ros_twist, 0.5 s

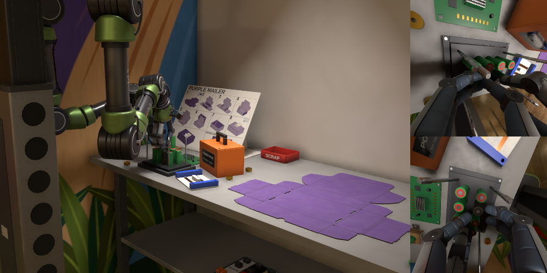R 402 -16 901, 0 0 -100, -95 -32 0, 24, tips 0 -21 145, 12 20 147, -12 20 146. L 422 41 886, 0 -43 -90, 1 -90 43, 0, tips 0 7 145, 12 2 142, -12 2 142. Base. Camera -584 -1236 1285, 68 70 -22, 72 -70 1

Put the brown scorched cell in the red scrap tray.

right_twist: {linear: {x: 0.001, y: -0.001, z: -0.038}, angular: {x: 0.00, y: 0.00, z: 0.00}}
right_gripper: {position: 0.022}
right_thumb: {thumb_x: 0.000, thumb_y: 0.004, thumb_z: 0.000}
right_index: {index_x: 0.000, index_y: -0.004, index_z: 0.000}
right_middle: {middle_x: 0.000, middle_y: -0.004, middle_z: 0.000}
left_twist: {linear: {x: 0.000, y: 0.000, z: -0.006}, angular: {x: 0.00, y: 0.00, z: 0.00}}
left_gripper: {position: 0.000}
left_thumb: {thumb_x: 0.000, thumb_y: 0.000, thumb_z: 0.000}
left_index: {index_x: 0.000, index_y: -0.002, index_z: -0.001}
left_middle: {middle_x: 0.000, middle_y: -0.002, middle_z: 0.000}
cmd_vel: {linear: {x: 0.000, y: 0.000}, angular: {z: 0.000}}
